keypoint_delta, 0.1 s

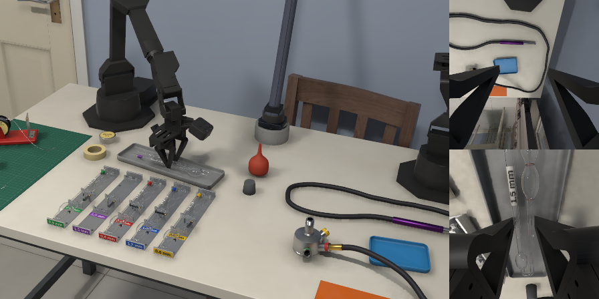R -109 789 1319, 2 100 -2, 47 0 88, 25. L 504 486 1067, 8 100 0, 94 -7 -32, 66. Camera 807, 2 49 87, 100 -4 0

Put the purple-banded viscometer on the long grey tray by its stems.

R500501500502499504498499496 L500500500
